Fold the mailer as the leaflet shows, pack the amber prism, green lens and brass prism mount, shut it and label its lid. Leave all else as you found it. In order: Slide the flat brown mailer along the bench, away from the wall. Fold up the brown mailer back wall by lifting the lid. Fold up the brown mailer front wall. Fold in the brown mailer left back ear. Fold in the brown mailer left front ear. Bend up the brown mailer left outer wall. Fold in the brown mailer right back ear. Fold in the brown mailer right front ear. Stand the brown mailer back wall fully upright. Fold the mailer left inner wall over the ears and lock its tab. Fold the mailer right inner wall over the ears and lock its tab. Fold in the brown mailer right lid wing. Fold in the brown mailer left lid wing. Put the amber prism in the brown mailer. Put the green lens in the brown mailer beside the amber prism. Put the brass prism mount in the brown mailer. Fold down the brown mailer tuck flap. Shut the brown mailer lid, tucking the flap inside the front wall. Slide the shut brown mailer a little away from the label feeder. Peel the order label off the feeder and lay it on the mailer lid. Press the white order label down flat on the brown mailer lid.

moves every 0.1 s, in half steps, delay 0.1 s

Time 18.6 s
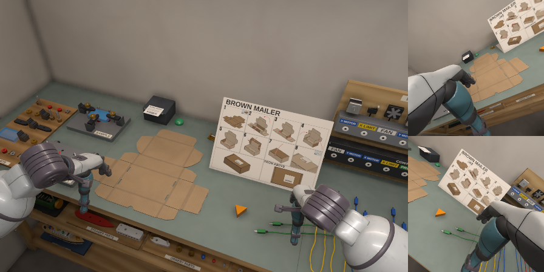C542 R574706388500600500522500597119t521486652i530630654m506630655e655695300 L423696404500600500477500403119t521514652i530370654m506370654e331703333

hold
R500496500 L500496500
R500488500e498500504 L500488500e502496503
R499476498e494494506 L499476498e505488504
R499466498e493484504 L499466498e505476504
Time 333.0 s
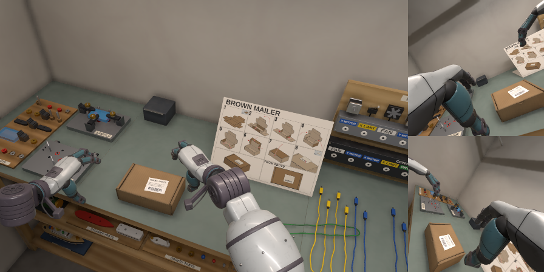C542 R489687416478588542460453578096t521500653i530616655m506616655e561684277 L413701416525586544480549415110t521507653i530377655m506377654e282658338

hold
hold
hold
L502498496
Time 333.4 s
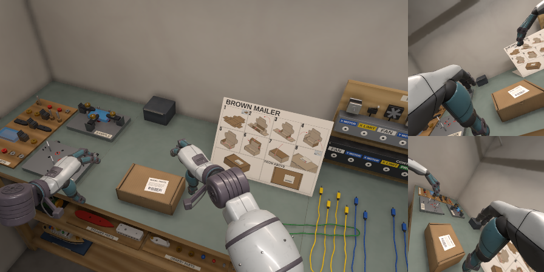C542 R489687417478588541459453578110t521493653i530623655m506623655e561684277 L413701416525586544480549415110t521507653i530377655m506377654e282658338

hold
hold
hold
hold
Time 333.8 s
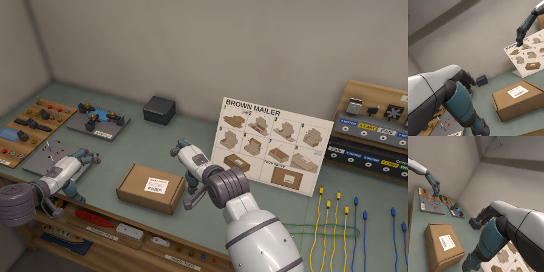C542 R489687417478588541459453578110t521493653i530623655m506623655e561684277 L413701416525586544480549415110t521507653i530377655m506377654e282658338

hold
hold
hold
hold
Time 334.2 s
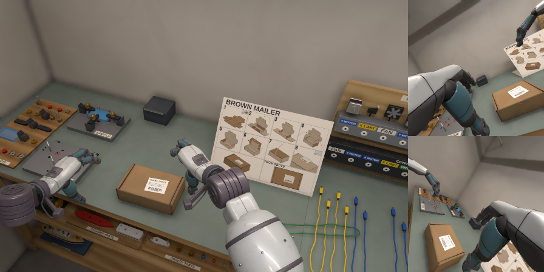C542 R489687416478588541459453578110t521493653i530623655m506623655e561684277 L413701415525586544480549415110t521507653i530377655m506377654e282658338

hold
hold
hold
hold
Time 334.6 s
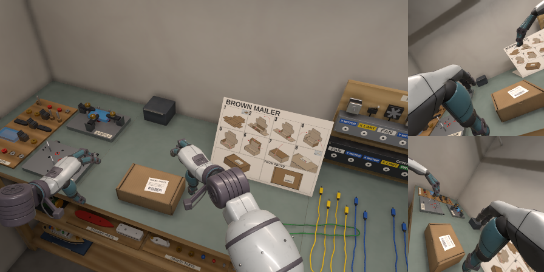C542 R489687417478588541459453578110t521493653i530623655m506623655e561684277 L413701416525586544480549415110t521507653i530377655m506377654e282658338

done
